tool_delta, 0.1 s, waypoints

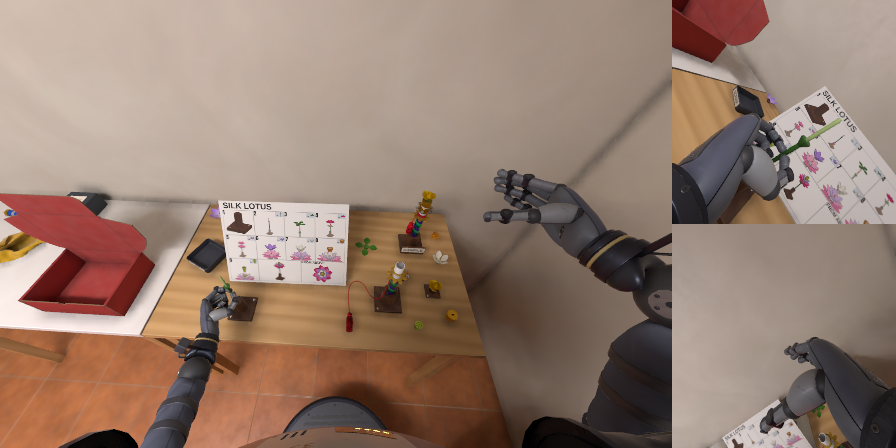R 271 285 303, -83 21 52, 53 1 85, 96, tips 15 -12 123, 21 106 124, 4 106 125, -13 107 122, -28 104 102. L -304 698 327, 63 5 78, 78 -5 -62, 0, tips 18 -36 106, 19 -54 107, 7 -45 65, -10 -42 58, -22 -41 52. Base. Head -1 49. Camera 825, 0 77 64, 100 0 0

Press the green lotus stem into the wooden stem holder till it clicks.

R500500500500500500500 L489500500500500500501t501496499i501503499m500501501r500501502l500500500
